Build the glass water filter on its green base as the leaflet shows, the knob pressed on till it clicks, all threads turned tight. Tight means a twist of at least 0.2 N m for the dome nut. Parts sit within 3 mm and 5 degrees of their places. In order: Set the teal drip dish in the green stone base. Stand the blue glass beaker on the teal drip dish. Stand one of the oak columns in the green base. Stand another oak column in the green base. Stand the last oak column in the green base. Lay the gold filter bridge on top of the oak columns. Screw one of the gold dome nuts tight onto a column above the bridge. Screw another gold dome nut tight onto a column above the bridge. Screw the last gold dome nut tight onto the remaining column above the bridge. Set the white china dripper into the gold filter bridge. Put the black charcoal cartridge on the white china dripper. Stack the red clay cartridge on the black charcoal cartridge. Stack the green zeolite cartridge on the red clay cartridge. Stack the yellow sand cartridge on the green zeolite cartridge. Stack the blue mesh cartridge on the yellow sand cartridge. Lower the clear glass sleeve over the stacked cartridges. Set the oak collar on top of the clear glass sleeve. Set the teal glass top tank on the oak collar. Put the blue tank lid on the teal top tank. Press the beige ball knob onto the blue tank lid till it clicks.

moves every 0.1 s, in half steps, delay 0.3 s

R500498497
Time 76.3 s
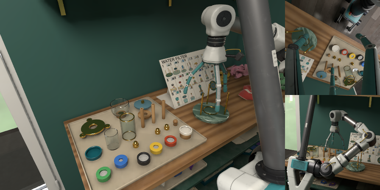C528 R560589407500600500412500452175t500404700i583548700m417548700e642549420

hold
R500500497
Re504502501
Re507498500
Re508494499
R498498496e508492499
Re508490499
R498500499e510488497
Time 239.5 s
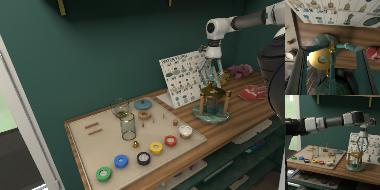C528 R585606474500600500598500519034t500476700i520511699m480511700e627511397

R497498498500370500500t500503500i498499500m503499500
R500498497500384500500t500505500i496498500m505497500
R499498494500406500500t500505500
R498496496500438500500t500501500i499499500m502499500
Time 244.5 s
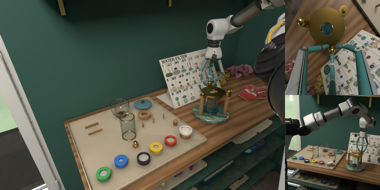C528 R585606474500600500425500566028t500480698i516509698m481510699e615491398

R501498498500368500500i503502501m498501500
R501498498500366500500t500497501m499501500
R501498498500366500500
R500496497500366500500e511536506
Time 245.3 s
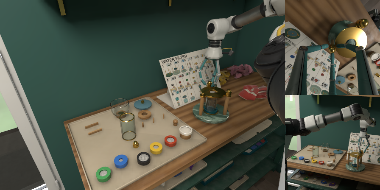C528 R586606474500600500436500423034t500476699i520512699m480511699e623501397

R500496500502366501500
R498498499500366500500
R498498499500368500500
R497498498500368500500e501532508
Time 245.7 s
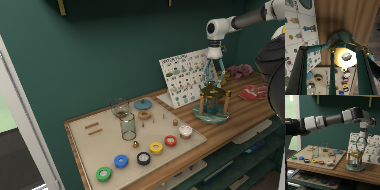C528 R586606474500600499512499401034t500476699i520512699m480512699e625506397

R498498499500368500500
R497496498502366501500
R497496498500366500500
R497496498500366500500e500528507
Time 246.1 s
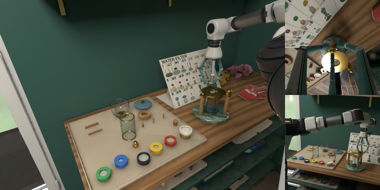C528 R586606474500600500580499440034t500476699i520512699m480512699e626509397

R497498498500366500500
R498498496499368502500
R498498496500370500500
R498498496500386500500
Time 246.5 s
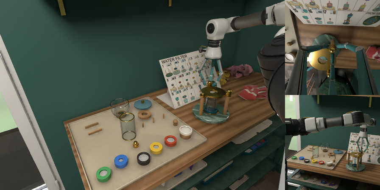C528 R585606474500600500599500517034t500476699i520512699m480512699e628512397

R498498496500406500500e495518506
R500498497500442500500
R500498497500472500500
hold
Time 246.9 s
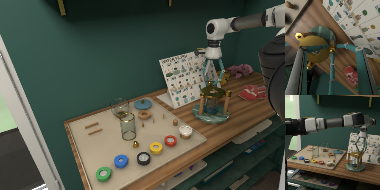C528 R585606474500600500561500579034t500476699i520512699m480512699e628514397

R500496497500498500500
hold
hold
R498498496500502500500t500503500i498499500m502499500
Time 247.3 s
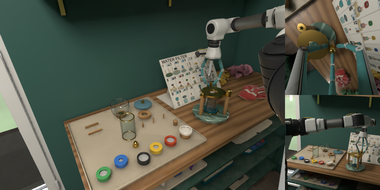C528 R585606474500600500545500589034t500476699i520512699m480512699e629515396

Rt500505500i496498500m504498500
R500498497500504500500t500505500m504498500
Rt500505500i497498500m504498500
R500498497500506500500t500504500i497498500m501500500
R498498499500510500500t500501500i500499500m501499500
R498498499500526500500t500507497i492495497m510494496
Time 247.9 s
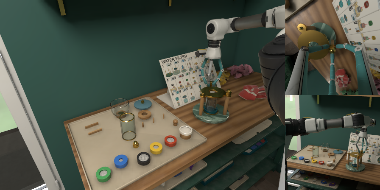C528 R585606474500600500546500589027t500481699i517510699m482510700e629515396

R498498499500548500500t500513495i485491494m518489493
R498498499500578500500t500516494i482490493m520488492
R498496499500604500500m518488493e491502508
R500496500500620500500
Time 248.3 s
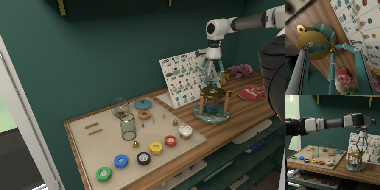C528 R585606474500600500552500586024t500482700i515508699m484510700e628515397

R501498498501628498500
R501498498501630498500t500515495i482490493m520487492
R500496497501630498500t500517494i479489491m522485490e490494507
R501496498500628500500t500515495i482491493m519487492
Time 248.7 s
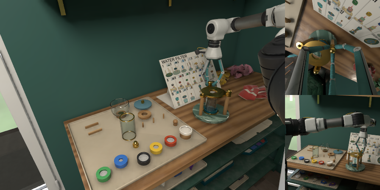C528 R585607474500600499589500545021t500484699i514508698m485510699e628514397

R501498498500628500500t500514496i483491494m518487493
R501496496500630500500
R501496496500630500500t500515495i482490493m520486492
R501498496500630500500t500514495i483491493m518487492e488492506
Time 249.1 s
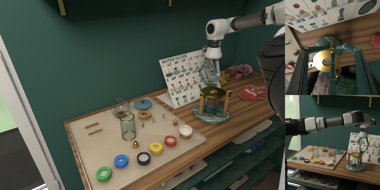C528 R586607474500600500595500469021t500484698i514508698m485509699e627511397

R501498496501628498500
R501498496501628498500
R499496494500624500500e486490509
R499496494500602500500
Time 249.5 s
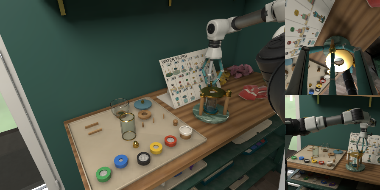C528 R586607474500600500545500411021t500484699i514508698m485509699e626507397

R500498497500574500500
R500496497500558500500
R498496496500554500500
R499498494500554500500
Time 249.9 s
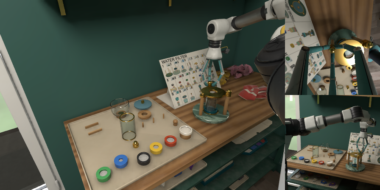C528 R586607474500600500474500404021t500483698i514508698m485509699e625504397

R499498494500556500500t500516495i479491492m519484492e491504508
R499496494500556500500t500519494i476490491m521483490
R498496496500556500500t500521492i474489489m524481488
R498496496500556500500
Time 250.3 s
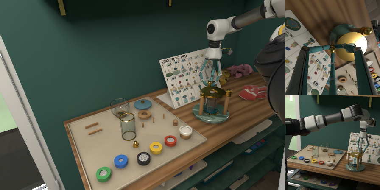C528 R586607474500600500442500418021t500483698i515507698m486510699e623502397

R498498496500556500500i473490489
R498496496500556500500t500520493m523480489
R499496494500554500500
R499496494500544500500e490506510
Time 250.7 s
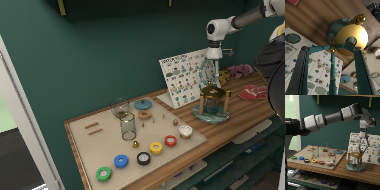C528 R586607474500600500418500442021t500484698i514507698m486510699e623500397

R499496494500532500500i472491489m522478489
R498496496500522500500
R498498499500520500500i473494490m522475488
R498498499500518500500
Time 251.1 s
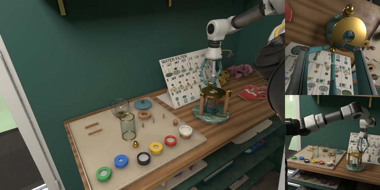C528 R586607474500600500404500471021t500484698i515506698m487511699e621498397

R498498499500520500500i473496490m521474488
R498498499500532500500i472497490m520473487
R498498499500542500500
R498498499500540500500i472499490m520471487
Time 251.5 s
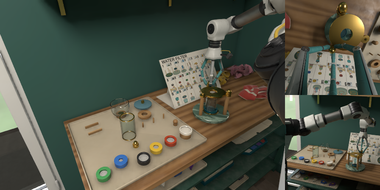C528 R586607473500600500401500483020t500484698i514504698m486512699e621498397

R498496499500532500500
R498498499500524500500i471500490m519469487
R500498497500494500500
Ri471501490m518468487
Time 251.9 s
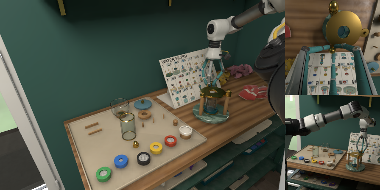C528 R586607473500600500400500504020t500484698i514504698m486512699e620497397

hold
Ri472502490
hold
R500498500500492500500t500513496i483501495m512481493
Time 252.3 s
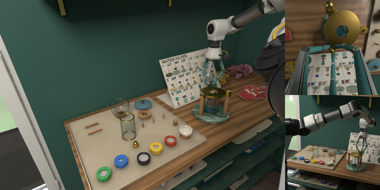C528 R585607473500600500400500506020t500484698i513504698m486511699e619496397

R500498500500470500500t500502499i497500499m502497499
R500498500500452500500t500499500i501500500m499500500
R500498500500454500500t500498500i501500500m499500500
R498498499500466500500t500498500i501500500m499501500
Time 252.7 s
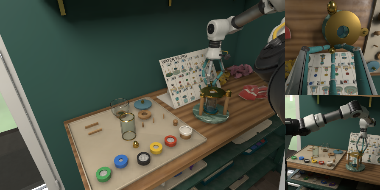C528 R586607473500600500400500502020t500484698i513505698m485511699e620496397

Rt500498500i501501500m498501500
R500498497501492498500t500497500i503501500m497502500
hold
Rt500499500i503502500
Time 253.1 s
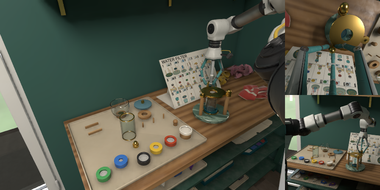C528 R586607473500600499403499477026t500480699i515506699m483512699e620498397

Rt500499500i503503500m499499500
Rt500499501i503504501m499499500
R500488497t500498501m499499500
R500464497
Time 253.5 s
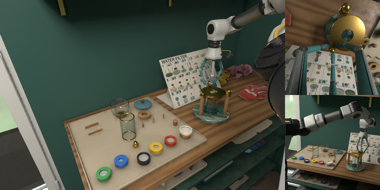C528 R586607473500600500403500475032t500478699i519508699m480514699e620498397

R500436497500494500500t500498500i502502500m498500500e505494494
R498414496500482500500t500498500
R495406494500468500500
R487408488500460500500
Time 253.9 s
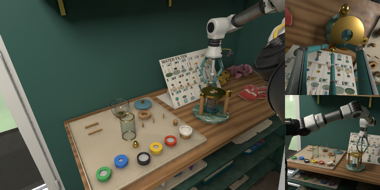C528 R586604474500600500403500475036t500476700i521511700m479513699e621497397

R472420477500456500500
R451448461500454500500
R435476450500454500500
R426498442499454502500
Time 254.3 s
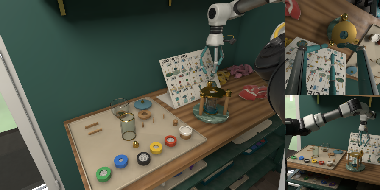C528 R584588473500600500410500457039t500474700i523513699m478513699e622492393

R424508441499454502500
R424512441500454500500e495516514
R423514443500454500500
R421514442500454500500
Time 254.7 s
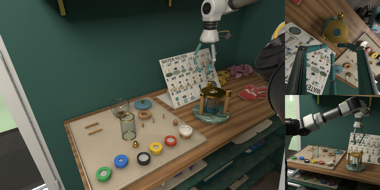C528 R573584464500600500425500434039t500474700i523513699m478513699e623489391

R421514442499454502500
R424514441500454500500
R424514441500454500500
R424514441500454500500
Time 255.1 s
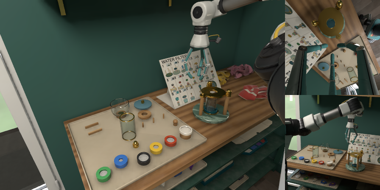C528 R560587455500600500447500415039t500474700i523513699m478513699e622490392

R424514441499454502500
R424514441499454502500
R424512441499454502500e471536536
R422512440500454500500
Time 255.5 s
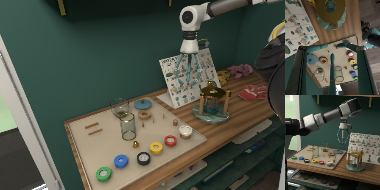C528 R546590445501600500473500404039t500474700i523513699m478513699e619492396

R423512443500454500500
R424514441500454500500
R424514441500454500500
R424514441500454500500
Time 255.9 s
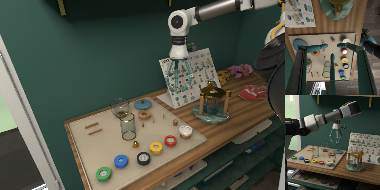C528 R533593435500600500501500400039t500474700i523513699m478513699e614496401

R424514441500454500500
R426514442499454502500
R427514441499454502500
R425512440500454500500
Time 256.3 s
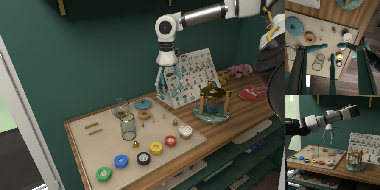C528 R519596425501600500529500404039t500474700i523513699m478513699e606504408

R425512440502454501500
R424512441500454500500
R424514441500454500500
R424514441500454500500
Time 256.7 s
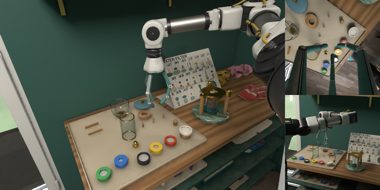C528 R506598415501600500555500416039t500474700i523513699m478513699e596517415

R427522444502454501500
R436536448502454501500
R449554458500454500500
R467572471500454500500
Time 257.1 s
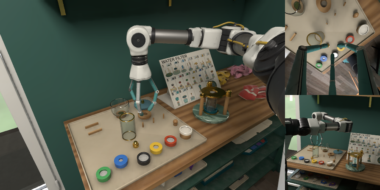C528 R492602405501600500576499435039t500474700i523513699m478513699e581537420

R484584485500454500500
R495588494500456503500
R501582496500460503500
R502566497500470500500
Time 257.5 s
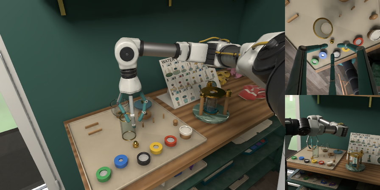C528 R483612399501600500591499459039t500474700i523513699m478513699e569549419

R502546497500480500500
R501524498
hold
hold
